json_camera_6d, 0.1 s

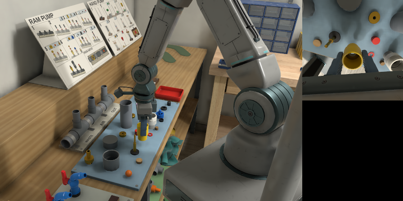R -31 102 1004, -4 88 48, -12 -48 87, 41. Base. Camera 1433, 4 -88 -48
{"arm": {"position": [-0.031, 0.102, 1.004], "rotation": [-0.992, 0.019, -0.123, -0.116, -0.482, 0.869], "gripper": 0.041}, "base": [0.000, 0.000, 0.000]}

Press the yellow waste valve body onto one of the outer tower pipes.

{"arm": {"position": [-0.048, 0.056, 0.984], "rotation": [-0.995, 0.007, -0.099, -0.090, -0.475, 0.876], "gripper": 0.031}, "base": [0.000, 0.000, 0.000]}
